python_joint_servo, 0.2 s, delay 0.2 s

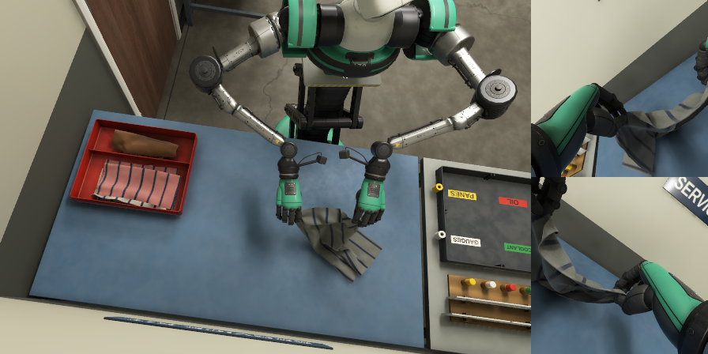R joints 69 66 -89 118 5 -51 92, 546 -214 976, 44 7 -90, 90 -7 43, 0, tips 14 44 121, 22 54 125, 4 56 124, -12 51 122, -28 54 109. L joints 102 24 -112 102 29 -58 94, 568 -32 1037, 37 -8 -92, -90 20 -38, 0, tips 17 -45 122, 22 -57 124, 4 -57 124, -13 -52 122, -28 -55 109. Torso joints 327. Base. Camera 824 -394 2083, -35 8 -93, 5 100 7
right.servo_j([1.205, 1.150, -1.554, 2.059, 0.094, -0.897, 1.600])
right.gripper.move(0.000)
right.move_thumb(0.014, 0.044, 0.121)
right.move_index(0.022, 0.054, 0.125)
right.move_middle(0.004, 0.056, 0.124)
right.move_ring(-0.012, 0.051, 0.122)
right.move_little(-0.028, 0.054, 0.109)
left.servo_j([1.779, 0.420, -1.947, 1.786, 0.513, -1.008, 1.646])
left.gripper.move(0.000)
left.move_thumb(0.017, -0.045, 0.122)
left.move_index(0.022, -0.057, 0.124)
left.move_middle(0.004, -0.057, 0.124)
left.move_ring(-0.013, -0.052, 0.122)
left.move_little(-0.028, -0.055, 0.109)
torso.move(0.327)
base.move(0.000, 0.000, 0.000)

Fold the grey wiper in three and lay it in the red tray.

right.servo_j([1.375, 1.225, -1.595, 2.092, 0.336, -0.823, 1.355])
right.move_thumb(0.017, 0.055, 0.117)
right.move_index(0.020, 0.045, 0.121)
right.move_middle(0.004, 0.054, 0.123)
left.servo_j([1.790, 0.455, -1.950, 1.809, 0.504, -0.950, 1.608])
left.move_thumb(0.019, -0.066, 0.110)
left.move_index(0.020, -0.043, 0.119)
left.move_middle(0.004, -0.050, 0.121)
left.move_little(-0.028, -0.056, 0.109)
torso.move(0.325)
